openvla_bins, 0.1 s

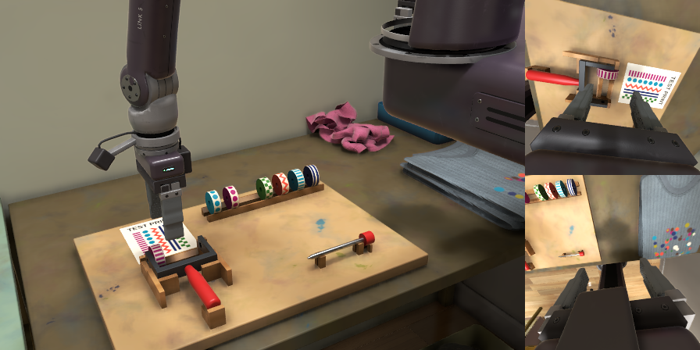R 270 -194 891, 4 90 43, 86 -25 44, 94. L -152 71 854, 3 90 43, -46 -37 81, 66. Base. Camera 529, -4 -90 -43

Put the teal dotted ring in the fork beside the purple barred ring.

128 128 128 128 128 128 255 135 120 145 128 128 128 179 128 128 128
